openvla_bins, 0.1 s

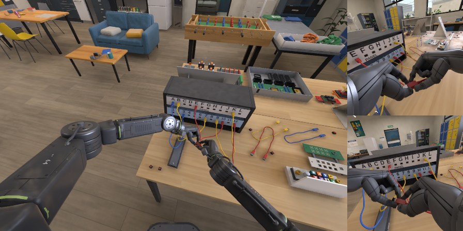R 126 141 662, -57 6 82, 65 -57 50, 5, tips 13 27 104, 13 51 106, 5 37 62, -8 34 55, -18 33 50. L 110 129 673, 37 85 36, -73 51 -46, 3, tips 14 -28 104, 15 -49 105, 5 -38 53, -9 -36 47, -18 -35 43. Base. Head 0 48. Camera 743, 0 -67 -75

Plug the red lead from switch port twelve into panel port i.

128 128 128 128 128 128 4 128 128 128 128 125 127 128 128 128 128 128 128 128 128 128 128 128 128 128 128 128 2 128 128 128 128 128 128 128 128 128 128 128 128 128 128 128 128 128 128 128 128
